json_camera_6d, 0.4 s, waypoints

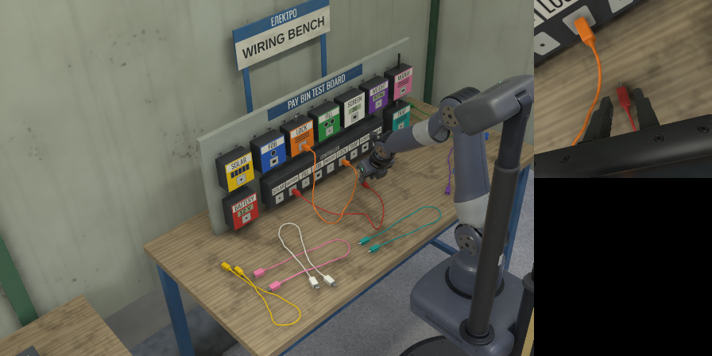R 336 -1 2008, -15 45 88, 89 -33 32, 31. Base. Camera 1242, -8 -81 -58
{"arm": {"position": [0.336, -0.001, 2.008], "rotation": [-0.439, -0.829, 0.346, 0.885, -0.334, 0.324], "gripper": 0.031}, "base": [0.000, 0.000, 0.000]}

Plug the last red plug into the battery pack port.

{"arm": {"position": [0.338, 0.019, 2.023], "rotation": [-0.449, -0.825, 0.342, 0.879, -0.341, 0.333], "gripper": 0.031}, "base": [0.000, 0.000, 0.000]}
